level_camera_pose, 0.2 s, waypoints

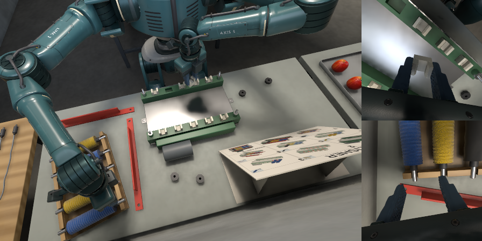R -255 553 46, -12 99 -10, -58 1 82, 54. L 5 539 464, 0 100 0, 77 0 63, 29. Base. Camera 1491, -6 89 46, 100 7 0
R436638261488599490442501582054 L501635366500600500577500563029 B500500500

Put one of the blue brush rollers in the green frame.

R432641255485598488454504589054 L485638369499600500592500539018
